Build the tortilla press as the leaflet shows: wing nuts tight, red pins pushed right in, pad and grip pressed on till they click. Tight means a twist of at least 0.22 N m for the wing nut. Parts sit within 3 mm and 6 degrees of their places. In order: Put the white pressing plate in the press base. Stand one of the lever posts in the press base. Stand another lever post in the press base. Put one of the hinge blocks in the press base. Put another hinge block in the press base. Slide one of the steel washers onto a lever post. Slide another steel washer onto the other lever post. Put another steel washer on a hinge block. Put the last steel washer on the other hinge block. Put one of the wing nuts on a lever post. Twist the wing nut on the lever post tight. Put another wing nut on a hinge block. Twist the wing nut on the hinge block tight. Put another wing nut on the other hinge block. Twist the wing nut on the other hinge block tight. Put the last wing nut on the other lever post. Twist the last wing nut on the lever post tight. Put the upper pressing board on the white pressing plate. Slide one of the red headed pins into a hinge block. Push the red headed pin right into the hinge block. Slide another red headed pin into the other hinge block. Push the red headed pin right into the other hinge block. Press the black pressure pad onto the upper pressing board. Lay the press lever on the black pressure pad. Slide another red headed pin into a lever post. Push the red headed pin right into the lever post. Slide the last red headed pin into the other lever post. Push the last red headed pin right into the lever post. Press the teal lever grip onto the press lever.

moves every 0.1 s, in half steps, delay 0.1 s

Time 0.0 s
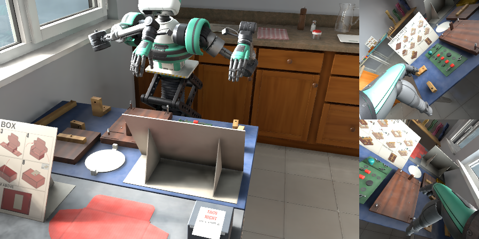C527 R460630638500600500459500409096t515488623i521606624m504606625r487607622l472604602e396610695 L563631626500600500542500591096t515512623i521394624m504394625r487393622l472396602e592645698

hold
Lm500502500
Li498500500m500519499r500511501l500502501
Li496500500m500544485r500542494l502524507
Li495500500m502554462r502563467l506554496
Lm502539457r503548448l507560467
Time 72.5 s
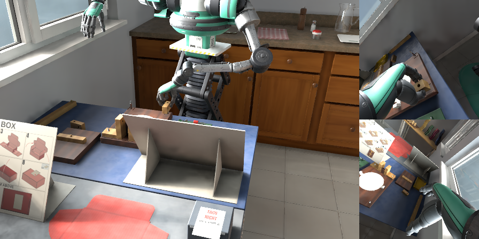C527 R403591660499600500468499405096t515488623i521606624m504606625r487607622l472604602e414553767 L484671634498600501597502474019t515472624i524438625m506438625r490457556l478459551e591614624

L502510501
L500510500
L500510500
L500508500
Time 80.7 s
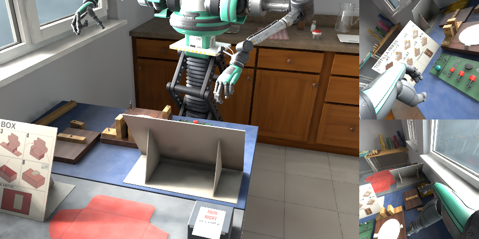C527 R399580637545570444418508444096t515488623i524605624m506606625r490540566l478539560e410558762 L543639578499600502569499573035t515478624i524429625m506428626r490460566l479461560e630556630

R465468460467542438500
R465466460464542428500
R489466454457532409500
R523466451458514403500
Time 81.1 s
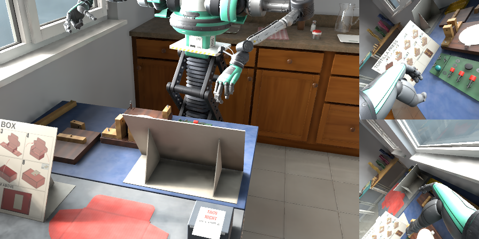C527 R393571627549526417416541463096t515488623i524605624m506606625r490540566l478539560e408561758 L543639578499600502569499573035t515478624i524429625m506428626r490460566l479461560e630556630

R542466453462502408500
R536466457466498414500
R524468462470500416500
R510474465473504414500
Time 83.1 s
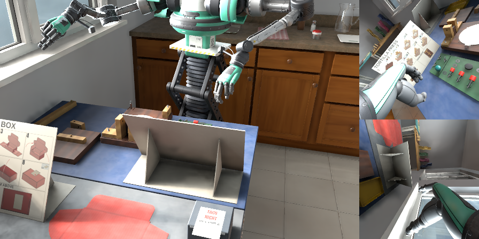C527 R362595607439577484501480402096t515488623i524605624m506606625r490540566l478539560e406583717 L543639578499600502569499573035t515478624i524429625m506428626r490460566l479461560e630556630

R532534505501534437500e506502470
R535528504502530446500e505500472
R533522503504526453500
R529516502505522461500
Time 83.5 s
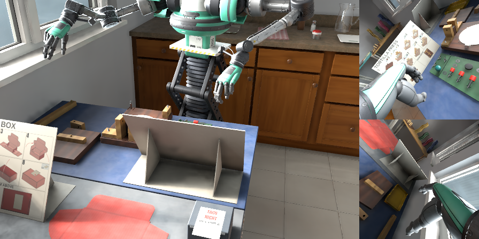C527 R370603608477597496469488406096t515488623i524605624m506606625r490540566l478539560e407583711 L543639578499600502569499573035t515478624i524429625m506428626r490460566l479461560e630556630

R525510500504518470500
R519508500504512476500
R512504502503508484500
R508502501
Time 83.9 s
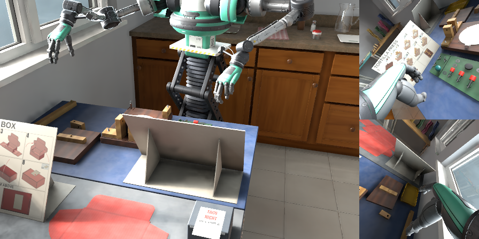C527 R376605609498600500457499410096t515488623i524605624m506606625r490540566l478539560e408584708 L543639578499600502569499573035t515478624i524429625m506428626r490460566l479461560e630556630

hold
R500498500500500500500
hold
hold
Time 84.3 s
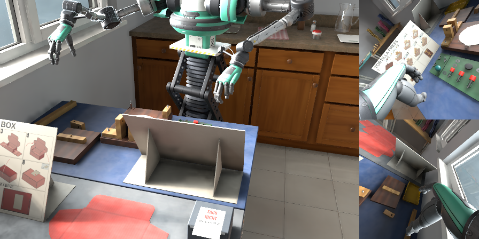C527 R377605609500600501456501410096t515488623i524605624m506606625r490540566l478539560e408584708 L543639578499600502569499573035t515478624i524429625m506428626r490460566l479461560e630556630

hold
R499516502t500502500i500496501m500498500
R499536502t500507501i500490501m500493500
R500558500t500512501i500486501m500488500
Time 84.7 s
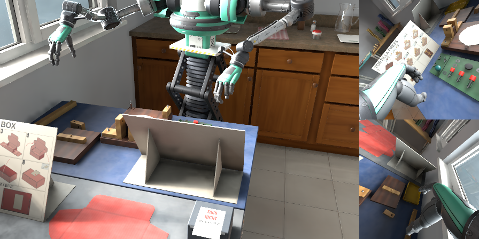C527 R376609609500600501456500410096t515491624i524600626m506603625r490540566l478539560e408585709 L543639578499600502569499573035t515478624i524429625m506428626r490460566l479461560e630556630

R500572500t500514501i500488500m500488500
R502584501t500512500i500489500m500488500
R502590501t500511500i500489500m500488500
R502594501t500513500i500489500m500488500e509526510
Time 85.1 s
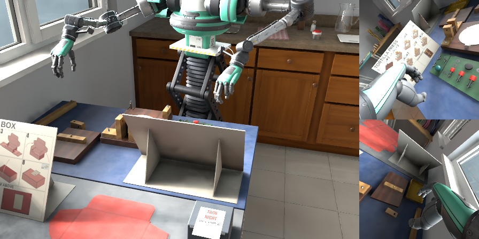C527 R377626609500600501456501410063t515507624i524584626m506587625r490540566l478539560e410591711 L543639578499600502569499573035t515478624i524429625m506428626r490460566l479461560e630556630

R500592500t500512500i500489500m500488500
R499590502t500510500i500495500m500489500
R502592501t500502500i500496500m500495500
R502592501t500502500m500497500
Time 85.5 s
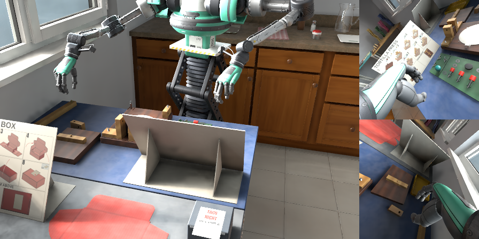C527 R377646609500600501456501410039t515519625i524574626m506573625r490540566l478539560e413597711 L543639578499600502569499573035t515478624i524429625m506428626r490460566l479461560e630556630

R500592500t500502499i500496499m500498499r500500499
R500590500t501511498i499494499m500494499r500500497l501501498
R502588501t500501500i500499500m500499500r499500500l501500500
R502578501i500503501m500502501r500500501
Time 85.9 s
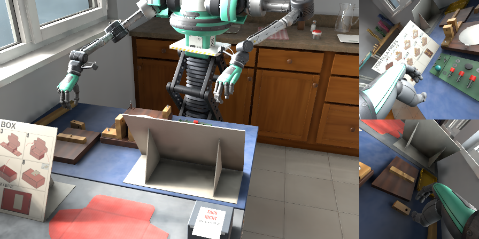C527 R377666609500600501456501410029t516525623i523569625m506569625r490540565l479539559e418603708 L543639578499600502569499573035t515478624i524429625m506428626r490460566l479461560e630556630

R502566501l500500501
R500548500
R500530500
R500516500
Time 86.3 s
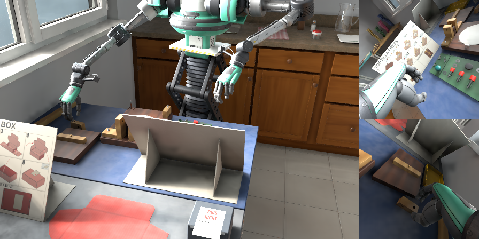C527 R377677609500600501456501410036t515521624i524573626m506573626r490540566l479539560e421605704 L543639578499600502569499573035t515478624i524429625m506428626r490460566l479461560e630556630

R500508500
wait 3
R499500502
hold
hold
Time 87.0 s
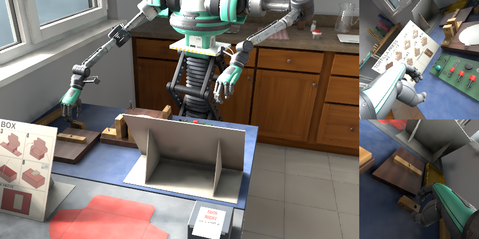C527 R377678609500600501456500410036t515521624i524573626m506573626r490540566l479539560e421606704 L543639578499600502569499573035t515478624i524429625m506428626r490460566l479461560e630556630

hold
hold
hold
R501498498
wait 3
R500514500498500499500
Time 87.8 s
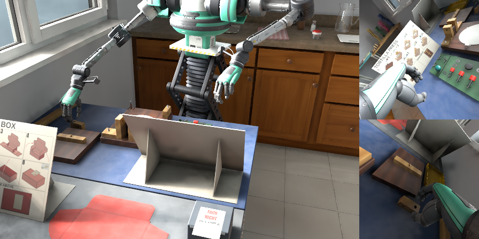C527 R377678608500600501456500410036t515521624i524573626m506573626r490540566l479539560e422606703 L543639578499600502569499573035t515478624i524429625m506428626r490460566l479461560e630556630

R501526498
R501530498498500499500
R501526498
R500520500
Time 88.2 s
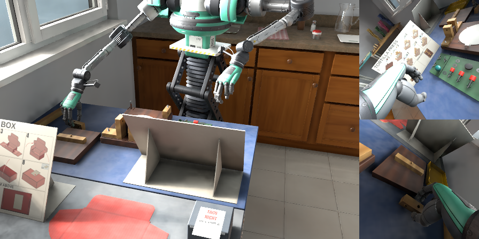C527 R377684608500600499456500410036t515521624i524573626m506573626r490540566l479539560e424606700 L543639578499600502569499573035t515478624i524429625m506428626r490460566l479461560e630556630

R500510500
hold
hold
R500502500t500503500i500495500m500497500
Rt500505500i500493500m500494500
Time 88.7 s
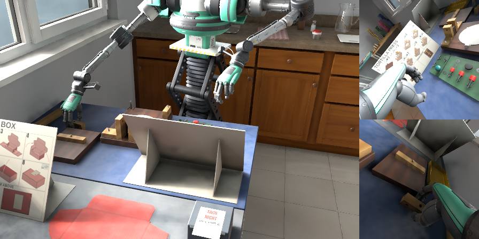C527 R377685608500600499456499410036t515521624i524572626m506572626r490540566l479539560e425607699 L543639578499600502569499573035t515478624i524429625m506428626r490460566l479461560e630556630

Rt500505500i500493499
R500498500t500504500i500493499m500494499
Rt500504500i500494500m500494500
Rt500504500i500498500m500495500
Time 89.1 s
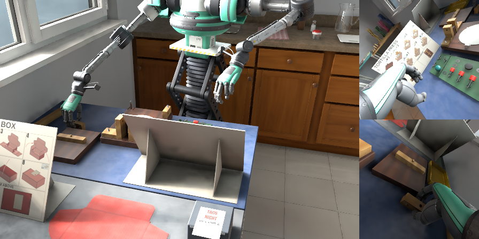C527 R377686608500600499456499410023t515527624i524564625m506565625r490540566l479539560e425607699 L543639578499600502569499573035t515478624i524429625m506428626r490460566l479461560e630556630

Rt500499500i500501500m500498500
Rt501508498i499495498m500497498r500500499l500500499
Rt501517495i499491497m500494496r500500497l500500497
Rt502523493i498489497m500491496
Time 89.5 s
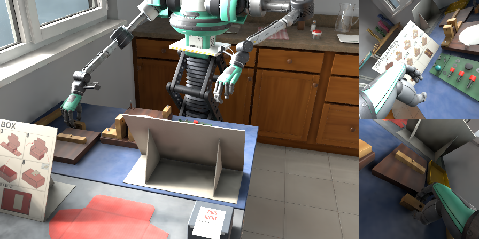C527 R377686608500600499456499410020t515527624i524562625m506563625r490540565l479539559e425607699 L543639578499600502569499573035t515478624i524429625m506428626r490460566l479461560e630556630

Rr500500497l501500497
Ri498489497r500500497
Rm499490496r500500497l501501498
Rr500500497l500500498
